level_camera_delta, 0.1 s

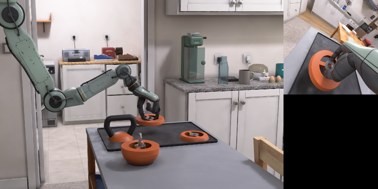R 36 457 1824, 2 100 0, 100 -2 -2, 21, tips 21 29 149, 22 84 150, 8 54 76, -13 52 68. Camera 529, 0 18 98, 100 0 0

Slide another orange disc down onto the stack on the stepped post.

R498460487500500500485t504533489i503468489m500500500r500500500
